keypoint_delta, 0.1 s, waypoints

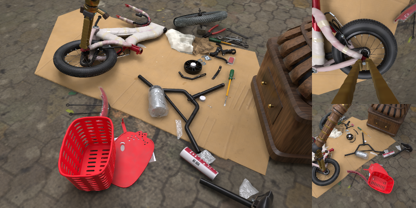R -385 854 1234, -31 95 1, -17 -4 -98, 15. Camera 1033, 1 74 67, 100 -1 0

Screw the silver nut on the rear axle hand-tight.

R500500501502501507499500490
